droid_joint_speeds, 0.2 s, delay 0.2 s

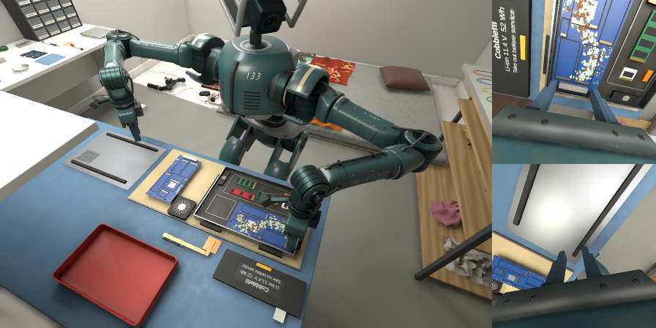R joints 105 58 -97 117 -81 92 -91, 401 -238 91, 1 0 -100, -51 -86 -1, 30. L joints 88 83 -85 117 91 -93 -41, 369 384 47, 0 1 -100, -97 -25 0, 64. Torso joints 246. Base. Camera 689 463 637, -55 -41 -73, -61 80 0

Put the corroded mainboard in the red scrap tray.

[0.00, 0.00, 0.00, 0.00, 0.00, 0.00, 0.00, 0.73, -0.02, 0.00, -0.01, 0.00, -0.02, 0.03, 0.00, 0.42, 0.000, 0.000, 0.000, 0.00]
